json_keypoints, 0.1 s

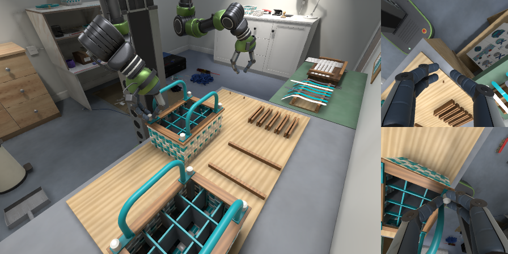R 361 -338 942, -7 9 -99, -85 -52 1, 5, tips 0 -10 146, 12 11 147, -12 12 147. L 397 200 915, 0 0 -100, 75 66 0, 21, tips 0 19 146, 12 -19 146, -12 -18 146. Base. Camera 758 -616 1273, -50 59 -64, 77 63 -3
{"right": {"points": [368.9, -349.3, 1061.2, 371.2, -331.6, 941.9, 350.1, -344.5, 942.1], "thumb": [0.0, -10.3, 145.8], "index": [11.5, 11.1, 147.0], "middle": [-11.5, 12.0, 146.7]}, "left": {"points": [397.0, 200.7, 1035.1, 412.4, 213.7, 915.0, 381.7, 186.9, 915.1], "thumb": [0.0, 19.3, 145.5], "index": [11.5, -18.7, 146.2], "middle": [-11.5, -18.5, 146.2]}, "base": [0.0, 0.0, 0.000]}

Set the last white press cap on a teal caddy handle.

{"right": {"points": [368.6, -349.1, 1056.6, 368.9, -332.6, 937.3, 351.8, -343.0, 937.5], "thumb": [0.0, -5.4, 144.1], "index": [11.5, 6.5, 145.1], "middle": [-11.5, 7.3, 144.9]}, "left": {"thumb": [0.0, 19.6, 145.6], "index": [11.5, -18.6, 146.3], "middle": [-11.5, -18.4, 146.1]}, "base": [0.1, 0.0, 0.000]}
